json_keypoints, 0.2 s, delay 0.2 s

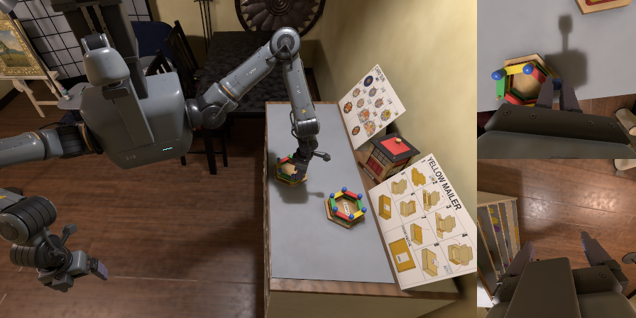R 463 -223 278, 0 0 -100, 0 -100 0, 94. L 199 578 106, 0 1 -100, 77 -63 0, 18. Base. Camera 804 153 1011, -65 16 -75, 28 96 -4
{"right": {"points": [463.3, -222.8, 397.7, 463.4, -165.7, 277.7, 463.3, -279.7, 277.7]}, "left": {"points": [198.8, 577.6, 225.7, 213.8, 566.3, 105.7, 184.5, 590.2, 105.8]}, "base": [0.0, 0.0, 0.000]}

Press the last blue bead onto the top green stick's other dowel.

{"right": {"points": [463.2, -222.5, 397.6, 463.2, -165.6, 277.6, 463.2, -279.6, 277.7]}, "left": {"points": [103.1, 591.9, 231.2, 111.6, 587.4, 111.2, 93.7, 596.5, 111.2]}, "base": [-0.1, 0.0, 0.000]}
